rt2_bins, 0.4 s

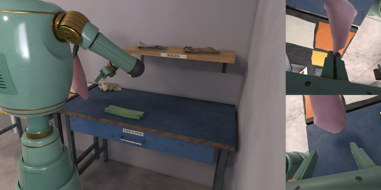R 441 -93 977, 6 70 -71, 100 -8 0, 72. L 461 106 1123, -2 37 -93, -100 -4 0, 3. Base. Camera -701 -826 1390, 87 34 -36, 37 -93 2

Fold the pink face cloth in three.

0 128 128 128 128 128 128 89 128 127 132 128 128 136 244 128 128 128
